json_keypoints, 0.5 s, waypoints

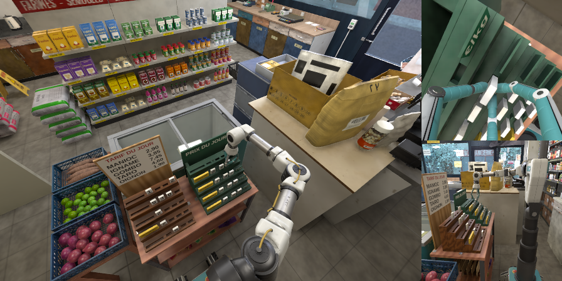R 546 -484 193, 8 3 -100, -100 0 -8, 9, tips 0 -13 200, 7 6 200, -8 6 201. Base. Camera 45 -52 1186, 56 -33 -76, -51 -86 0
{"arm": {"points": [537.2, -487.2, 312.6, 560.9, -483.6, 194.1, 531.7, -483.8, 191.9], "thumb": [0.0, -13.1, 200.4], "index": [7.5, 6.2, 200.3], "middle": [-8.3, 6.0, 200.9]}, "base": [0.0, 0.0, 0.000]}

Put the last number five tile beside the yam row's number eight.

{"arm": {"points": [537.3, -487.6, 298.2, 556.5, -483.8, 179.4, 536.6, -483.8, 177.8], "thumb": [0.0, 4.2, 194.8], "index": [-4.1, -6.8, 193.8], "middle": [3.2, -6.6, 194.9]}}
